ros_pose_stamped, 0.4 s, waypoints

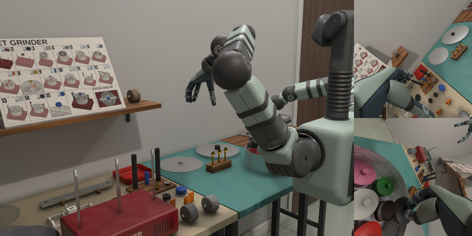R 517 -224 113, 25 7 -97, 2 100 8, 7, tips 11 28 104, 20 47 106, 5 48 105, -8 36 47. L 401 210 370, 0 0 -100, -100 0 0, 81, tips 13 10 103, 18 -89 104, 3 -89 105, -11 -90 102. Base. Camera -404 984 573, 75 -62 -23, -64 -77 -2
right_pose: {position: {x: 0.5171, y: -0.2241, z: 0.1131}, orientation: {x: 0.013, y: 0.991, z: 0.038, w: 0.125}}
right_gripper: {position: 0.0065}
right_thumb: {thumb_x: 0.0115, thumb_y: 0.0283, thumb_z: 0.1042}
right_index: {index_x: 0.0198, index_y: 0.0466, index_z: 0.1057}
right_middle: {middle_x: 0.0049, middle_y: 0.0484, middle_z: 0.1052}
right_ring: {ring_x: -0.0082, ring_y: 0.0360, ring_z: 0.0474}
left_pose: {position: {x: 0.4012, y: 0.2104, z: 0.3696}, orientation: {x: 0.707, y: -0.707, z: -0.001, w: 0.000}}
left_gripper: {position: 0.0806}
left_thumb: {thumb_x: 0.0126, thumb_y: 0.0103, thumb_z: 0.1033}
left_index: {index_x: 0.0177, index_y: -0.0890, index_z: 0.1043}
left_middle: {middle_x: 0.0033, middle_y: -0.0895, middle_z: 0.1053}
left_ring: {ring_x: -0.0106, ring_y: -0.0901, ring_z: 0.1021}
base: {forward: 0.0000, left: 0.0000, turn_left: 0.000}

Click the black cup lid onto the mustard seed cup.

right_pose: {position: {x: 0.5154, y: -0.2208, z: 0.0768}, orientation: {x: 0.013, y: 0.991, z: 0.039, w: 0.125}}
right_gripper: {position: 0.0000}
right_thumb: {thumb_x: 0.0128, thumb_y: 0.0389, thumb_z: 0.1011}
right_index: {index_x: 0.0191, index_y: 0.0410, index_z: 0.1037}
right_middle: {middle_x: 0.0048, middle_y: 0.0434, middle_z: 0.1031}
right_ring: {ring_x: -0.0081, ring_y: 0.0352, ring_z: 0.0482}
left_pose: {position: {x: 0.4010, y: 0.2104, z: 0.3696}, orientation: {x: 0.707, y: -0.707, z: -0.001, w: 0.000}}
